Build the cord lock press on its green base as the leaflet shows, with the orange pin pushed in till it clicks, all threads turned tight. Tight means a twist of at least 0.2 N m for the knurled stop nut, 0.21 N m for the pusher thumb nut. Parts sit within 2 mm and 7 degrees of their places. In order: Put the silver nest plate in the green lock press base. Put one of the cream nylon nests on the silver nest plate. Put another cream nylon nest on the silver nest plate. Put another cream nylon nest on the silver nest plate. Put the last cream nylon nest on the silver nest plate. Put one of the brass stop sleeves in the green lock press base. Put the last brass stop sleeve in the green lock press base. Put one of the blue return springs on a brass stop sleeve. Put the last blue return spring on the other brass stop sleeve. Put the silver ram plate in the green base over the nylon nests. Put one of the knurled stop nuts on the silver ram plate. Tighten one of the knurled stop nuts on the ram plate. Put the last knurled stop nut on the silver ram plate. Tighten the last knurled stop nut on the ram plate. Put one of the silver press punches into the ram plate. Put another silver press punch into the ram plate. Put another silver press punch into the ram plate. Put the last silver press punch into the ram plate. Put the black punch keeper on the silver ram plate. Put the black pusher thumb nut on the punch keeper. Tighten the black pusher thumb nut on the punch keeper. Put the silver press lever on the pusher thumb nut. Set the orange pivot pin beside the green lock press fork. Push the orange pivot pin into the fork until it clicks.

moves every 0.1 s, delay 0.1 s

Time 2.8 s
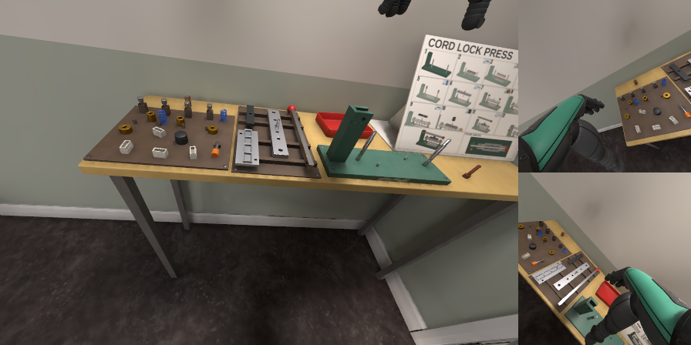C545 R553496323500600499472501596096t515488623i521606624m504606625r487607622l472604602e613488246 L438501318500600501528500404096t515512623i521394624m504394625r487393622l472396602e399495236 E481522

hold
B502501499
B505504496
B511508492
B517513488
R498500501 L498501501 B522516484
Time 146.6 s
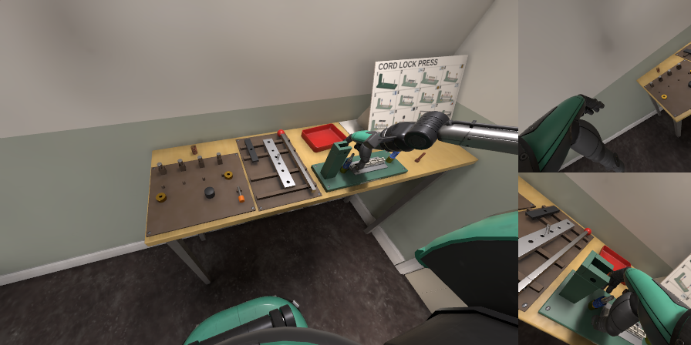C551 R578603347499600499473500596051t515514624i524579625m506580626r490541566l479539559e624520256 L395525270500600501529501404096t515512623i521394624m504394625r487393622l472396602e381524179 E482542

R500493500
R500483500
R499469500
R497457500500499500500
R493453500500495500500
R486456502500488500500
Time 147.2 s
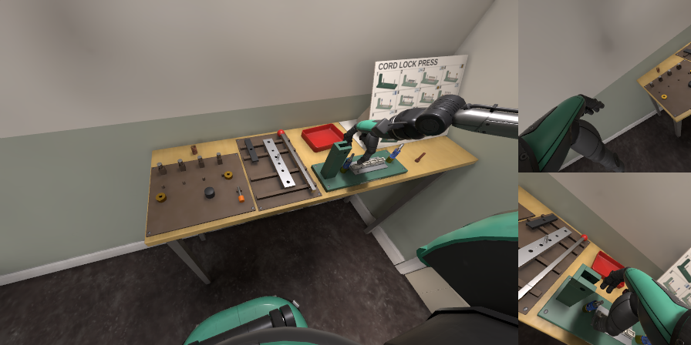C551 R577591347499600499473500596051t515514624i524579625m506580626r490541566l479539559e624517253 L395525270500600501529501404096t515512623i521394624m504394625r487393622l472396602e381524179 E482542

R480467503500483500500
R477483504500481500500
R478495504500480500500
R482499503500480501500
R480500503500481501500
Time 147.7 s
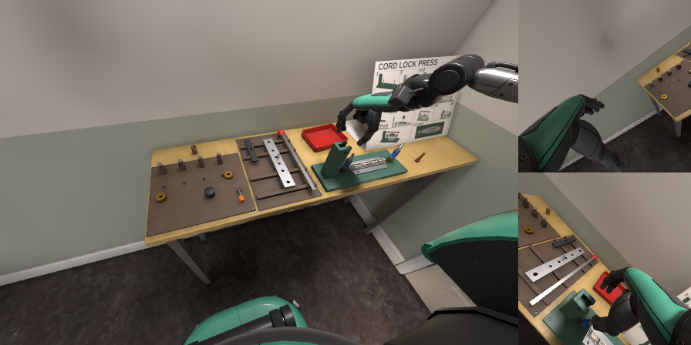C551 R568578348499600499447500585051t515514624i524579625m506580626r490541566l479539559e624520256 L395525270500600501529501404096t515512623i521394624m504394625r487393622l472396602e381524179 E482542

R474500504500481500500
R469500504500481500500
R467501505500480500500
R472501505501480500500
R480502503501481500500
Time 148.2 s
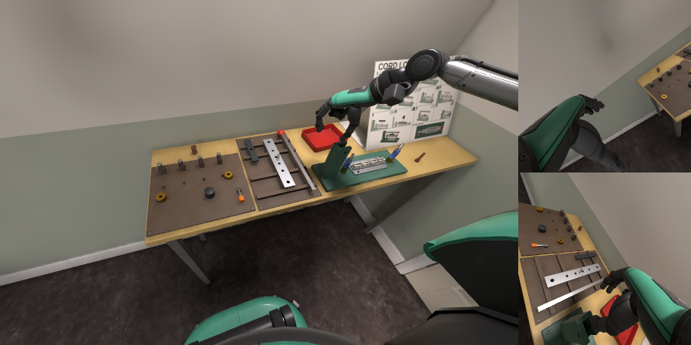C551 R554578350499600499421500561051t515514624i524579625m506580626r490541566l479539559e621530268 L395525270500600501529501404096t515512623i521394624m504394625r487393622l472396602e381524179 E482542

R485504502500481500500
R486508502500481500500
R480514503500481500500
R473521504500481500500e480518525
R470524505500480500500
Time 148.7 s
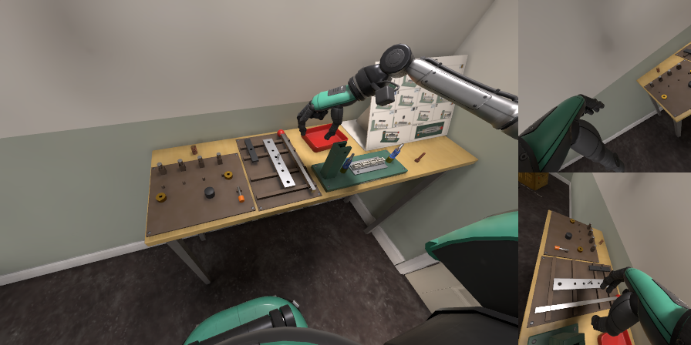C551 R544581352499600499405500530051t515514624i524579625m506580626r490541566l479539559e615539279 L395525270500600501529501404096t515512623i521394624m504394625r487393622l472396602e380524179 E482542

R472522504501480500500
R473522503501481500500
R473524504500481500500
R474524504500481500500
R479521503501481500500
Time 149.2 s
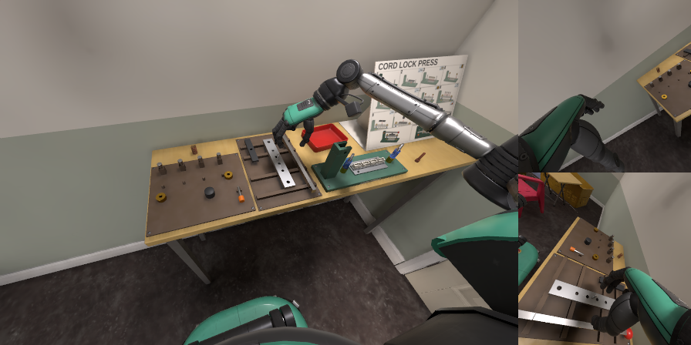C551 R529594355499600499400499495051t515514624i524579625m506580626r490541566l479539559e602549292 L395525270500600501529501404096t515512623i521394624m504394625r487393622l472396602e380524179 E482542

R486521502501485500500
R493524501500492500500
R497522500
R499515500
R500508501
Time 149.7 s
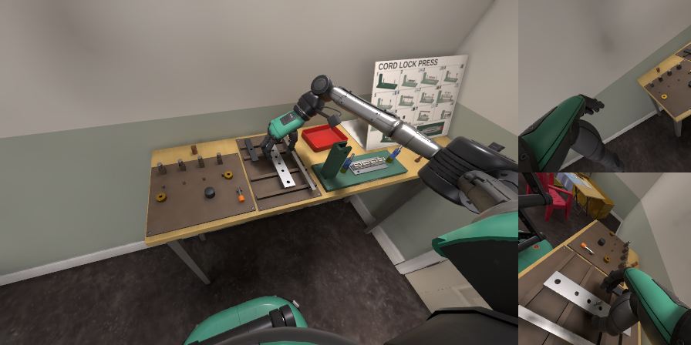C551 R523606356499600499404499474051t515514624i524579625m506580626r490541566l479539559e592555297 L395525270500600501529501404096t515512623i521394624m504394625r487393622l472396602e381524179 E482542

hold
R500501499
hold
hold
hold
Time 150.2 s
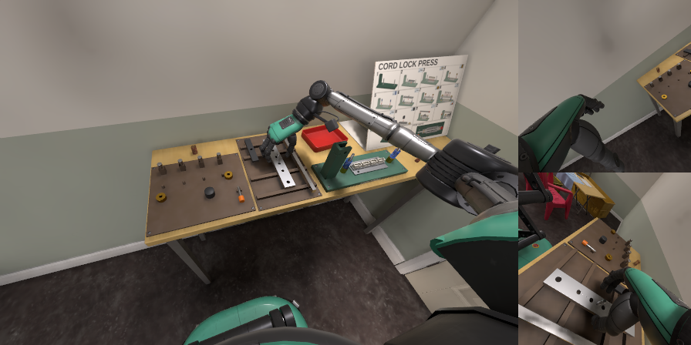C551 R523608356499600499403499474051t515514624i524579625m506580626r490541566l479539559e591556297 L395525270500600501529501404096t515512623i521394624m504394625r487393622l472396602e381524179 E482542

R501504500
R501508499
R500510499
R500509500
R500507500
R500505500
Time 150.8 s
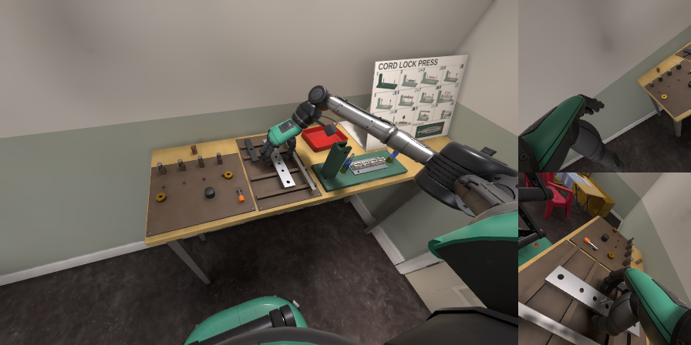C551 R523612355499600499403499474051t515514624i524579625m506580626r490541566l479539559e591557297 L395525270500600501529501404096t515512623i521394624m504394625r487393622l472396602e381524179 E482542

hold
hold
hold
Rt500506500i499495501m500495500
hold
Ri500495500m500495500
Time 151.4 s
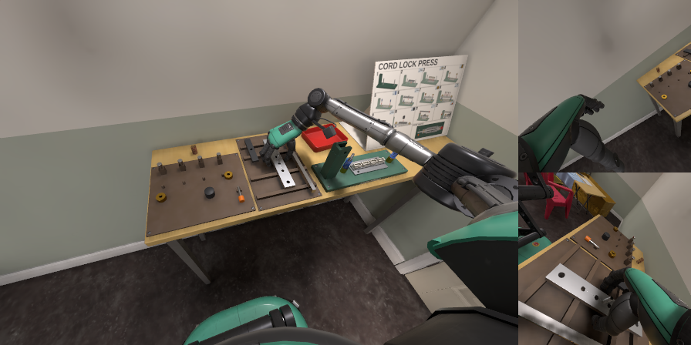C551 R523613355499600499403499474048t515515624i524578625m506579626r490541566l479539559e591558297 L395525270500600501529501404096t515512623i521394624m504394625r487393622l472396602e381524179 E482542

Rt500504500i500494500m500495500
Rt500504500i500494500m500495500
Rt500504500i500494500m500495500
Rt500504500i500498500m500495500
Rt500506499i500495499m500497499
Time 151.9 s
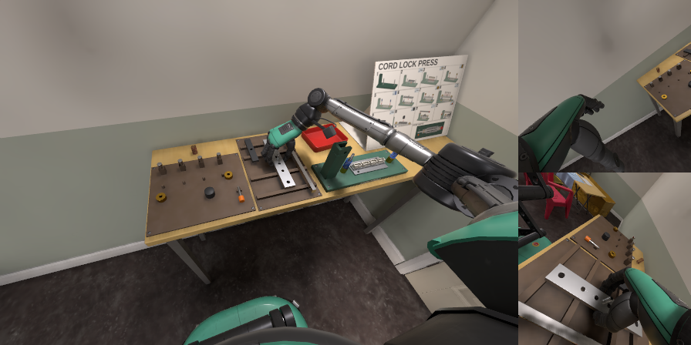C551 R523613355499600499403499474033t515522625i524570626m506570626r490541566l479539559e591558297 L395525270500600501529501404096t515512623i521394624m504394625r487393622l472396602e381524179 E482542

Rt501520495i499489497m500491496r500500498l500501498
Rt503532489i498483495m500485494r500500497
R500494500t503534487i497482494m499484493l501500497
R500484500t503535487i497480494m499483493r500500497l501500498
R503472500501500500500l501500498e507487501
R508464499501501500500r499500497l500500498
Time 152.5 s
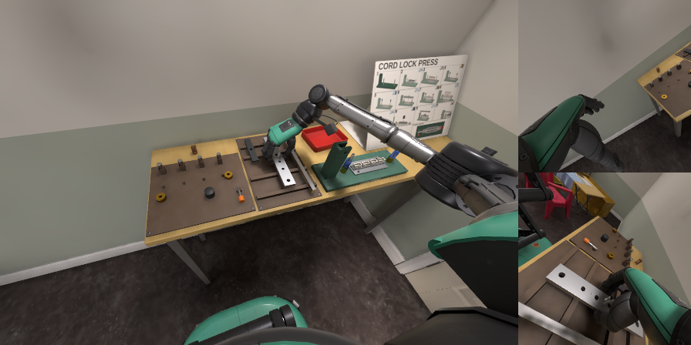C551 R523609355499600499403499474030t515524624i523569626m506569625r491541562l479539556e591557296 L395525270500600501529501404096t515512623i521394624m504394625r487393622l472396602e381524179 E482542

R517460499500504500500r499500497l500500498
R527461499499507500500
R534463500500510500500r500501497l500501498
R536466499500513500500
R535467499500516500500
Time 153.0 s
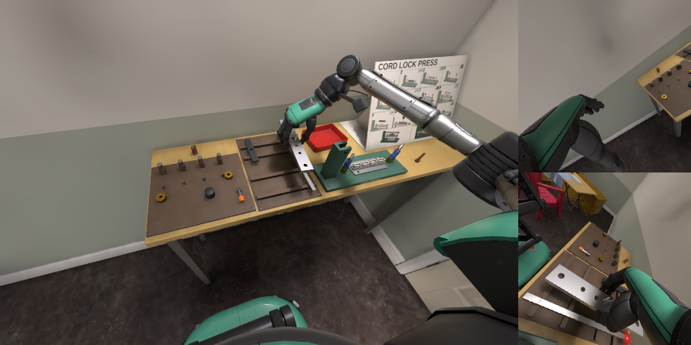C551 R535590355500600500401500485030t515524624i523568626m506569625r490541558l479540553e601549293 L395525270500600501529501404096t515512623i521394624m504394625r487393622l472396602e381524179 E482542

R534468499499517500500t504535487r500501498l500501499
R534468499499518500500
R534468499500519500500
R534468500500520500500
R534468499500520500500
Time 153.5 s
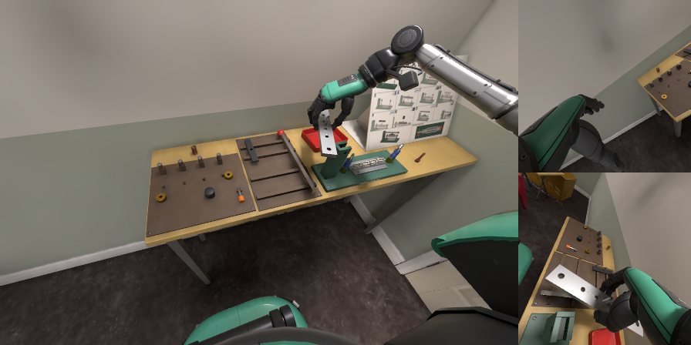C551 R553574355500600500402500518030t515524624i523568626m506569625r490542556l478541551e613539281 L395525270500600501529501404096t515512623i521394624m504394625r487393622l472396602e381524179 E482542

R534468499500519500500
R534468499500519500500
R534468499500520500500
R535468499499520500500
R536467499500519500500
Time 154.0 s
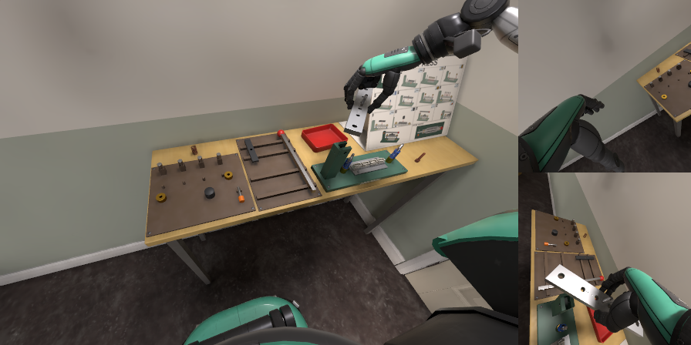C551 R571558354500600500414500552030t515524624i523568626m506569625r490542556l478541551e621529269 L395525270500600501529501404096t515512623i521394624m504394625r487393622l472396602e381524179 E482542

R537467499500519499500
R533477499500519499500
R525495500500519500500e505493483
R520518500500518500500
R521536500500517500500
